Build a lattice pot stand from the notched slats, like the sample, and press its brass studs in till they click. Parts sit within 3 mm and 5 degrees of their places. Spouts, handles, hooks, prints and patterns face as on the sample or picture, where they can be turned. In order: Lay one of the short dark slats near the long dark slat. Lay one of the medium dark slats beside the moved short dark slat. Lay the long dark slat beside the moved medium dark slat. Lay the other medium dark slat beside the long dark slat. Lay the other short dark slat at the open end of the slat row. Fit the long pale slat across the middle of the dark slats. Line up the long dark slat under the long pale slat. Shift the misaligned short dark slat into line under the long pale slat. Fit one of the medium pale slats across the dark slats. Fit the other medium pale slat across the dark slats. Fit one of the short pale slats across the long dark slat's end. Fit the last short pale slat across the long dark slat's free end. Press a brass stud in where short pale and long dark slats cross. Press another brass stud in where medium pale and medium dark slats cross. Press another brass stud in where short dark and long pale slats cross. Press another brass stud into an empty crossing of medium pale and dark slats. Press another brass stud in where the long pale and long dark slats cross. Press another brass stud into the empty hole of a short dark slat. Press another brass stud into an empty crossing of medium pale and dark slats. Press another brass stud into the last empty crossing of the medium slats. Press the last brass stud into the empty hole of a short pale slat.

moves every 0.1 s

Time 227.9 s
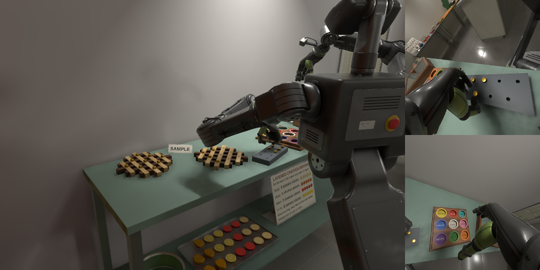C519 R621540568500600500478500597096t515488623i521606624m504606625r487607622l472604602e702509538 L580610541500600500400500506013t517473606i518433608m507456574r490460566l479461559e510578489

hold
hold
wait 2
L499499499
hold
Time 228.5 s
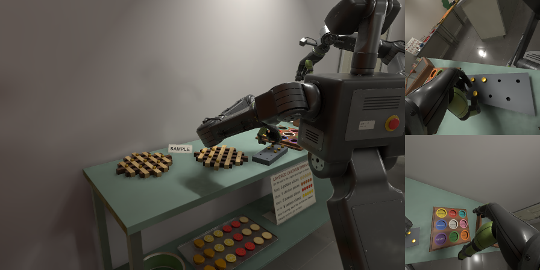C519 R621540568500600500478500597096t515488623i521606624m504606625r487607622l472604602e702509538 L580610541500600500400500506013t517473606i518433608m507456574r490460566l479461559e510578489

hold
hold
L503502501
L506505502
L505508502
